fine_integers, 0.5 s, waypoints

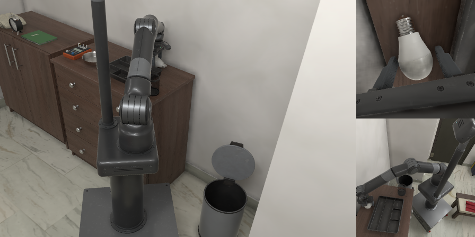R 210 734 846, -1 1 -100, -54 -84 0, 74. Camera 13 -1139 1780, 15 80 -58, 99 -15 6
20977,73387,84568,-30099,8867,105,7373

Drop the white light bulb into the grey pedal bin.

20982,73433,84169,-30084,8855,105,5173
